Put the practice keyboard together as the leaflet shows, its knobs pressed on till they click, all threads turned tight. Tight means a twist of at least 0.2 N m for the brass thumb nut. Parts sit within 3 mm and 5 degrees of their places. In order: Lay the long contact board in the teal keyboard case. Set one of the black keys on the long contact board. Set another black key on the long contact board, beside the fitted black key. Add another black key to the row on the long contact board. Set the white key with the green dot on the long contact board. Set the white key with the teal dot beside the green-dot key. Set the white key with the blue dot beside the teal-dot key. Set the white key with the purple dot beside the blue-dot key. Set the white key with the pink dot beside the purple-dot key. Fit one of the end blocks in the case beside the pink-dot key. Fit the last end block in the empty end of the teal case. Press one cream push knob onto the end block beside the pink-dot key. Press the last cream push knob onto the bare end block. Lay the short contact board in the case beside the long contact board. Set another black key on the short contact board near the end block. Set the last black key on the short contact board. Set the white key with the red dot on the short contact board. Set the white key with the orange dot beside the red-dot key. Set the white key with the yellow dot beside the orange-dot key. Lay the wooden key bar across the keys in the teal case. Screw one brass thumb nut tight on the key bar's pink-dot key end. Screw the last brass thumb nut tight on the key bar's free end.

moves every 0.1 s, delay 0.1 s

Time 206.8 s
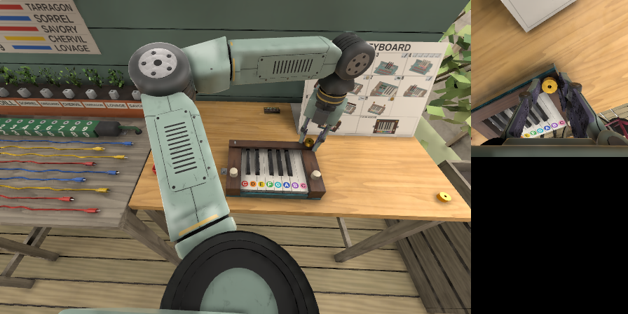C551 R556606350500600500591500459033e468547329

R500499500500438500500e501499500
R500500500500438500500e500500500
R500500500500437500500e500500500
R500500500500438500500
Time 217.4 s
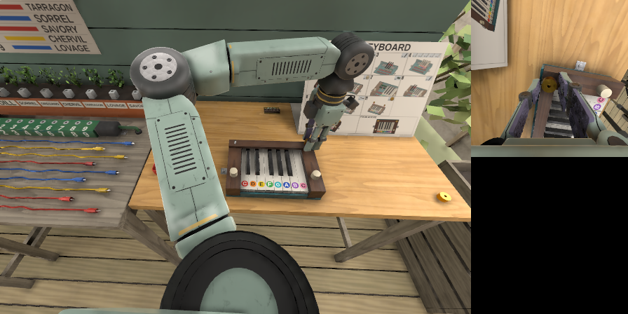C551 R556606350500600500526500403033e468548329

R500500500500437500500e500497499
R500500500500437500500e500502501
R500500500500439500500e500499499
R500500500500439500500e500503501
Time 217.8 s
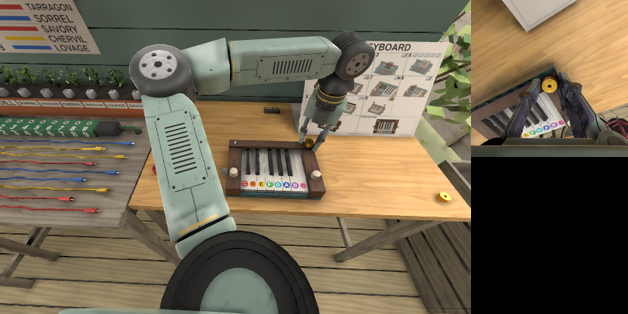C551 R556605350500600500592500460033e468547329

R500499500500438500500e500499500
R500500500500438500500e500500500
R500500500500438500500e500500500
R500500500500438500500
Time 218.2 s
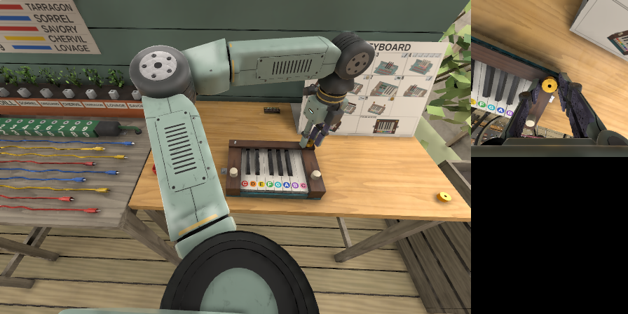C551 R556605350500600500588500547033e468547329

R500500500500447500467
R499500500500487500500e500498499
R500500500500534500500
R500501500500558500500
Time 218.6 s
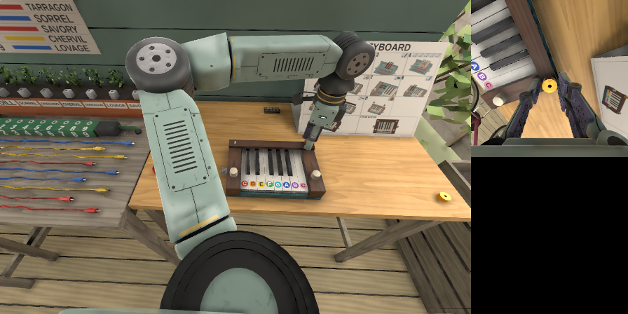C551 R556605350500600500544500590030e468545328

R500500500500563500500
R500500500500564500500
R500500499500563500500e502521507
R500500499500562500500
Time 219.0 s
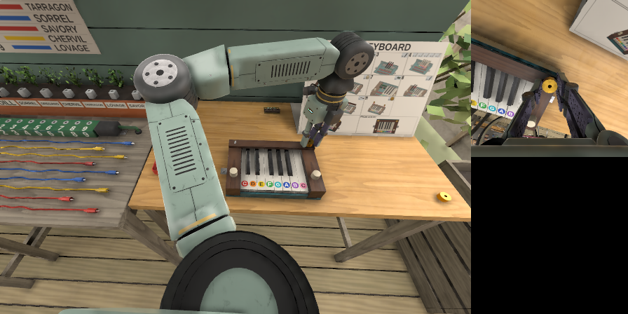C551 R556605350500600500597500524025e468552330

R500500499500562500500
R500500499500562500500
R500500499500562501500e501499500
R499500499500563501500
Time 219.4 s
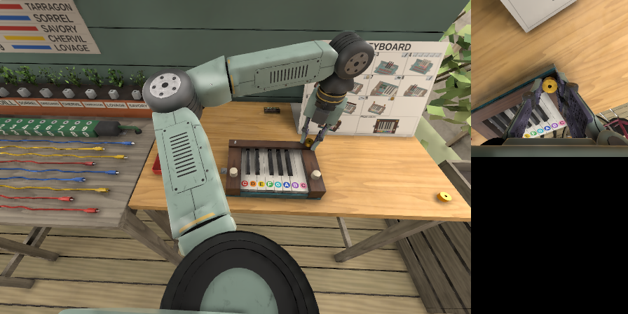C551 R556605350500600500580500440025e468559332

R499500499500562501500
R499500499500563501500e499496499
R499500499500562501500
R499500499500562501500e499500500
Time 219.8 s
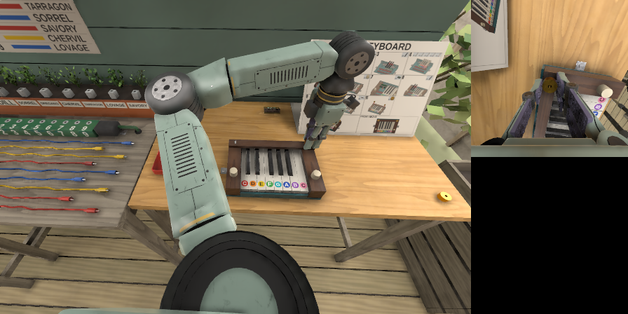C551 R556605350500600500502500400025e469559332

R499500499500562500500e500496499
R499500500500563500500
R499500500500563501500
R499500500500563501500e500496499
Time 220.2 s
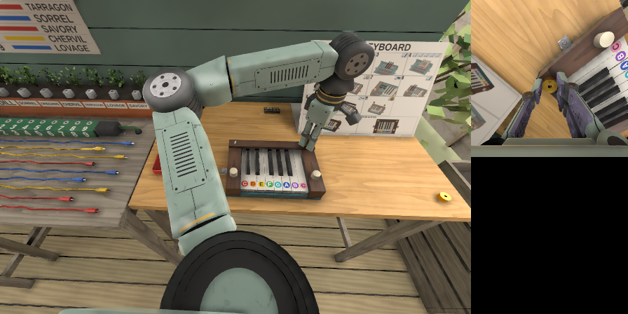C551 R556606350500600500423500436025e469559332

R499500500500563500500
R499500500500561500500e500501500
R499500500500562500500e501495499
R499500500500562500500
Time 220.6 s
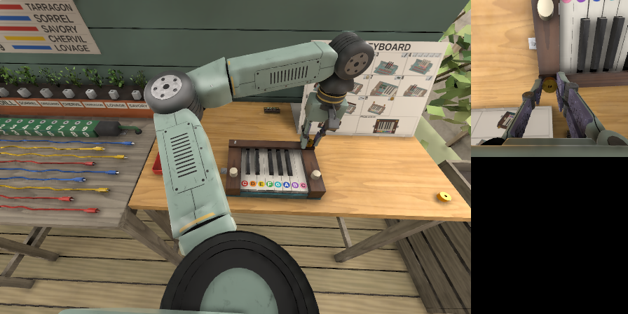C551 R556605350500600500402500520025e469560333

R499500501500558500500
R499499501500537500500
R500499500500515500500
hold
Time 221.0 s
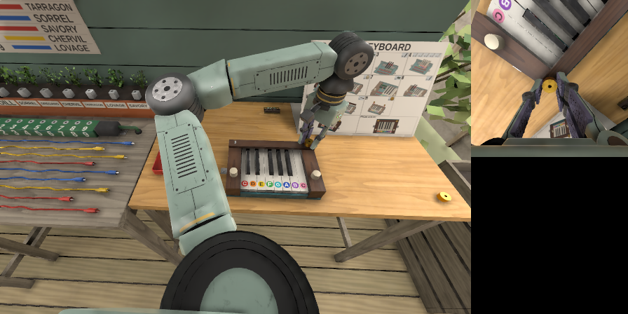C551 R556605350500600500443500582025e469561333

hold
R499499500500476500510
R499499501500451500508
R499499501500439501500
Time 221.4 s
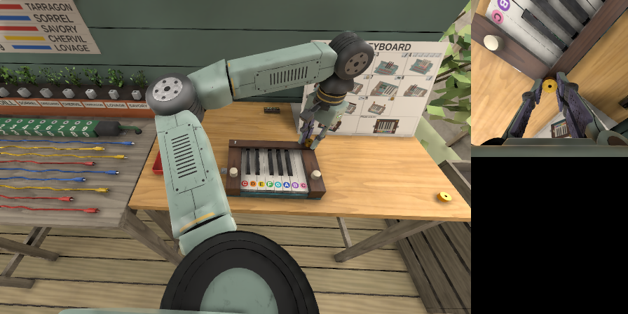C551 R556605350500600500435500576026e469560333

R500500500500438500500
R500500499500439500500
R500500500500437500500e499479493
R500500500500438500500
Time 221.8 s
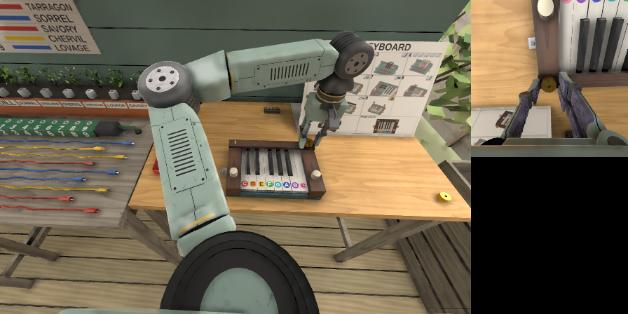C551 R556605350500600500400500497033e468554331

R500500500500438500500
R500500500500439500500e500497499
R500500500500444500467
R500500500500476500500
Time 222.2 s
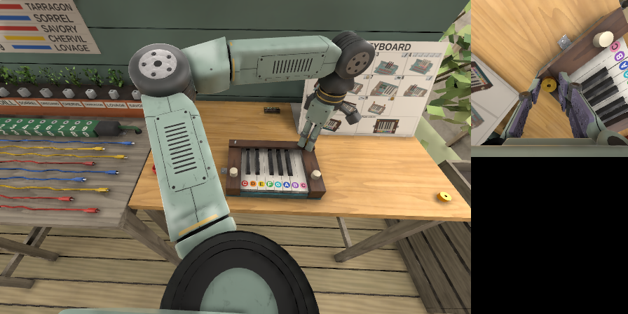C551 R556605350500600500441500419033e468547329

R500499500500510500500
R500500500500528500500
R500500499500532500500
R499500499500533500500
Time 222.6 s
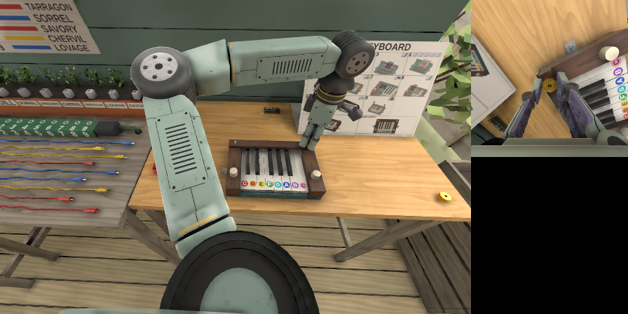C551 R556605350500600500445500416026e468548329

R499500500500532500500
R499500500500532500500
R499500500500531500500
R499500500500525501500
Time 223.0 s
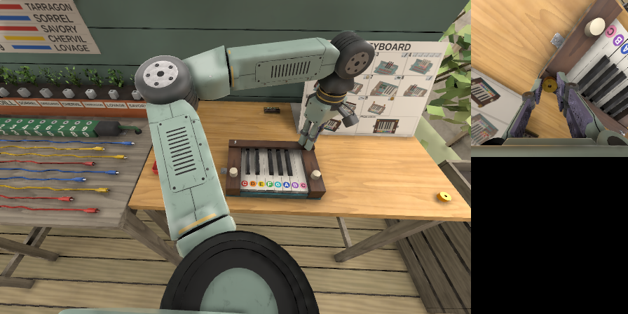C551 R556605350500600500418500443025e468552330

R499500501500517501500
R499500500500513501500
R499500500500512500500
R499500500500511500500
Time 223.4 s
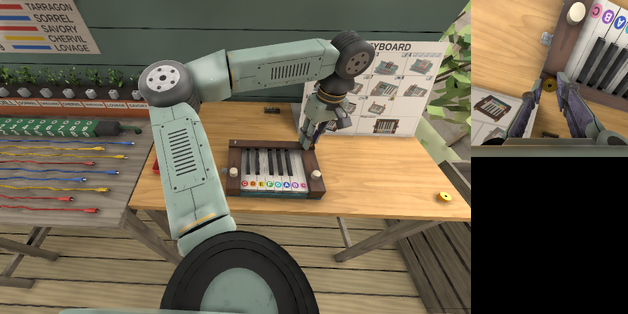C551 R556605350500600500404500473025e468555331

R499500500500512500500
R499500500500520500500
R499500500500528500500
R499500500500532501500
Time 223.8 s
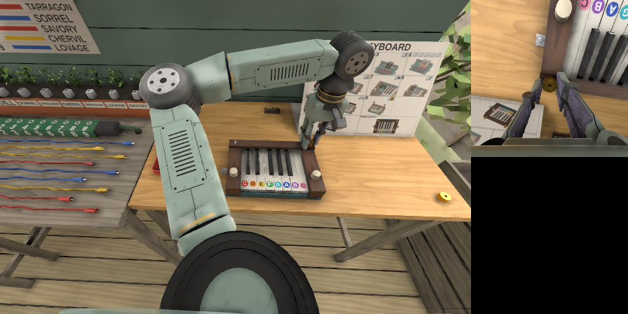C551 R556605350501600500400500492025e468556332

R499500501501531501500
R499500500500523501500
R499500500500516500500
R499500500500512500500
